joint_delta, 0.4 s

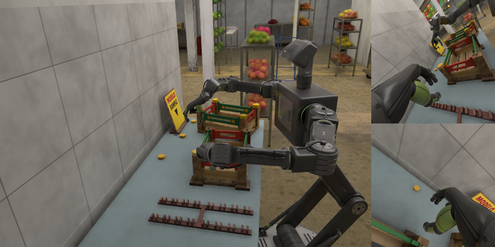R joints 87 49 -73 113 56 -96 76, 517 -216 215, 3 1 -100, 95 -31 3, 59, tips 15 10 124, 24 83 125, 6 83 125, -10 40 66, -21 39 60. L joints 94 65 -88 75 148 -74 -75, 502 294 237, 7 -40 -91, -18 90 -41, 26, tips 15 -26 125, 24 -67 125, 6 -67 125, -10 -40 66, -21 -39 59. Torso joints 429. Base. Camera 618 1231 804, -3 -92 -39, -100 7 -7

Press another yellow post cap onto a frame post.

R496617504488501514484499t500500500i500501500m500500500l499500499 L499499500500500500500501t500500500i500500500m500500500r500500500l500499499 B500500500
